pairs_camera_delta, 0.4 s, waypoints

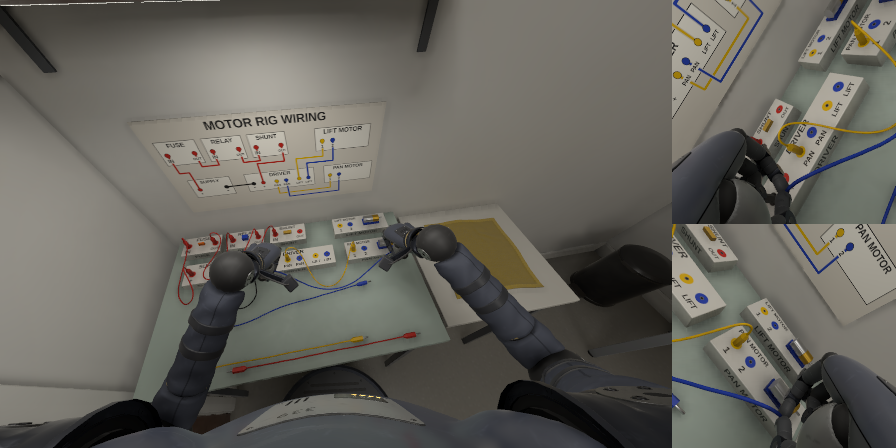R 166 82 655, 14 58 80, -41 -70 58, 0, tips 17 39 108, 19 51 108, 7 45 62, -10 43 56, -22 42 51. L -176 132 616, -15 62 77, -22 74 -64, 0, tips 16 -41 107, 19 -52 109, 6 -45 63, -11 -43 56, -22 -42 51. Base. Camera 677, 0 -62 -78

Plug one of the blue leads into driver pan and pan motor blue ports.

R: position x=-51 y=-9 z=-17 rotation rx=-7.1 ry=-12.7 rz=+10.1 grip=+1 thumb thumb_x=+1 thumb_y=+9 thumb_z=-5 index index_x=+1 index_y=-7 index_z=-4 middle middle_x=+0 middle_y=+0 middle_z=+0 ring ring_x=+0 ring_y=+0 ring_z=+0 little little_x=+0 little_y=+0 little_z=+0 | L: position x=-3 y=-16 z=-11 rotation rx=-4.1 ry=+14.9 rz=-9.0 thumb thumb_x=+3 thumb_y=-9 thumb_z=-6 index index_x=+1 index_y=+8 index_z=-5 middle middle_x=+0 middle_y=+0 middle_z=-1 ring ring_x=+0 ring_y=+0 ring_z=+0 little little_x=+0 little_y=+0 little_z=+0 | base forward=+0 left=+0 turn_left=+0.0
